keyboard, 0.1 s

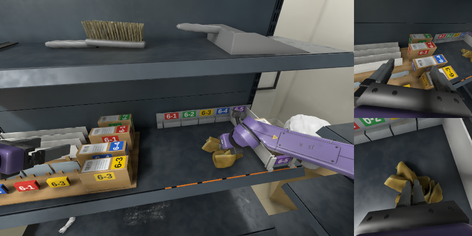R 191 465 477, -11 82 57, 98 1 18, 9. L -356 321 326, 22 52 83, 97 0 -26, 94. Base. Head 0 34. Camera 1398, 0 57 82, 100 0 0

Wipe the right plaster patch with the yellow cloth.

R> d10 r5 w2 x4
